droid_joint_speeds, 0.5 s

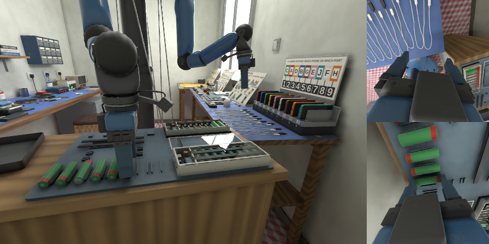R joints 2 25 62 0 -87 106, 585 -237 893, 0 0 -100, -95 32 0, 64. L joints 26 -6 123 0 -109 15, 380 360 1007, 13 6 -99, 65 -76 4, 94. Torso joints 816. Base. Camera 926 -296 1102, -81 48 -33, 51 86 1

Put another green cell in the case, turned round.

[-0.03, -0.04, 0.20, 0.00, -0.15, -0.18, 0.47, 0.00, 0.00, 0.00, 0.00, 0.00, 0.00, 0.00, 0.000, 0.000, 0.000, 0.000]
